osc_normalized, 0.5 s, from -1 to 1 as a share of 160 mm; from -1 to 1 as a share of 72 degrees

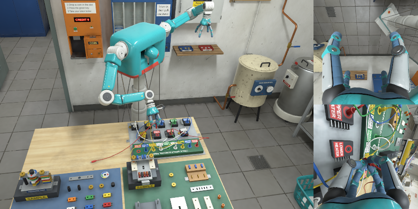R 418 -331 121, 59 -33 -74, 2 -90 43, 2, tips 0 -2 120, 13 0 121, 0 13 121, -6 0 122. L 327 425 533, 0 0 -100, 0 -100 0, 126, tips 0 73 123, 73 0 123, 0 -73 123, -73 0 123. Base. Camera 1132 -1393 1267, -45 66 -60, 81 59 4

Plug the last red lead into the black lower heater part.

[0.002, 0.047, -0.290, -0.049, -0.011, 0.045, 1.00, 0.000, 0.000, 0.000, 0.000, 0.000, 0.000, 0.000, 0.000, 0.000, 0.000, 0.000, 0.000, 0.000, 0.000, 0.000, 0.000, 0.000, 0.000, -1.00, 0.000, 0.000, 0.000, 0.000, 0.000, 0.000, 0.000, 0.000, 0.000, 0.000, 0.000, 0.000, 0.000, 0.000, 0.000]
